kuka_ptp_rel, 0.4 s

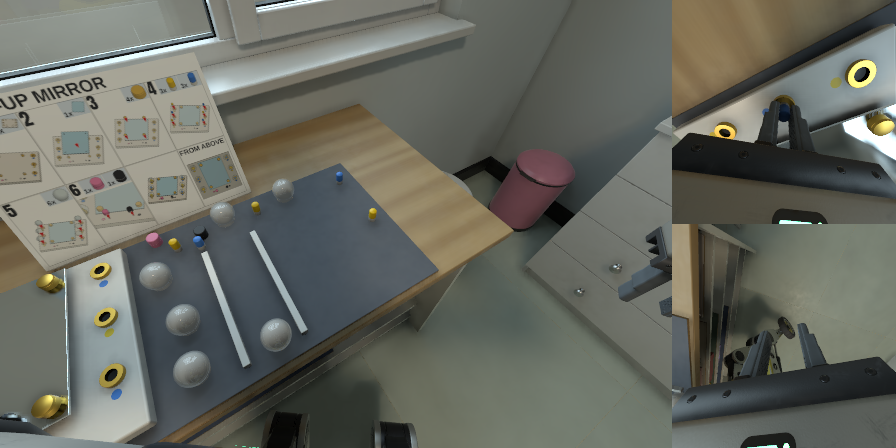R joints 98 94 -104 126 86 -85 55, 301 -384 156, 0 0 -100, -38 -92 0, 36. L joints 59 121 -107 91 -70 48 -133, 83 641 62, -1 0 -100, 100 -6 -1, 14. Torso joints 402. Base. Head 5 52. Camera 115 7 508, 61 5 -79, 8 -100 0

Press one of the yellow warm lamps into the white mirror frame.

R: PTP_REL {A1 0.02, A2 -0.06, A3 0.03, A4 0.11, A5 -0.02, A6 -0.07, A7 0.17}
L: PTP_REL {A1 0.17, A2 -0.05, A3 -0.26, A4 -0.22, A5 0.21, A6 -0.23, A7 -0.31}
L: GRIP(30.1)
